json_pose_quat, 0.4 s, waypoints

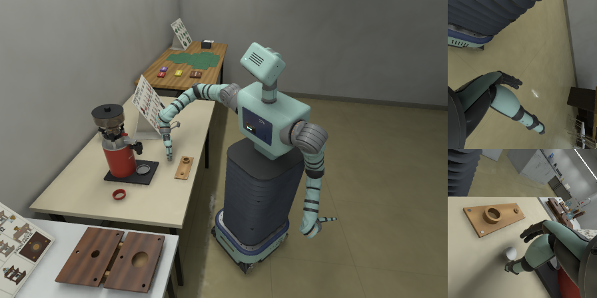R 383 -375 770, 0 0 -100, 45 89 0, 58, tips 13 4 105, 17 75 106, 3 74 105. L -130 396 583, -89 44 7, 31 49 82, 81, tips 13 10 103, 18 -89 104, 3 -90 105. Base. Camera 837 597 1633, -52 -59 -62, -77 63 5
{"right": {"position": [0.383, -0.375, 0.770], "rotation": [0.001, 0.232, 0.973, -0.001], "gripper": 0.058, "thumb": [0.013, 0.004, 0.105], "index": [0.017, 0.075, 0.106], "middle": [0.003, 0.074, 0.105]}, "left": {"position": [-0.130, 0.396, 0.583], "rotation": [0.554, 0.167, -0.662, -0.476], "gripper": 0.081, "thumb": [0.013, 0.010, 0.103], "index": [0.018, -0.089, 0.104], "middle": [0.003, -0.090, 0.105]}, "base": [0.000, 0.000, 0.000]}

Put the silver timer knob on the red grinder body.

{"right": {"position": [0.384, -0.374, 0.765], "rotation": [0.001, 0.232, 0.973, 0.000], "gripper": 0.041, "thumb": [0.013, 0.013, 0.105], "index": [0.017, 0.065, 0.106], "middle": [0.003, 0.066, 0.105]}, "left": {"rotation": [0.555, 0.167, -0.662, -0.476]}}
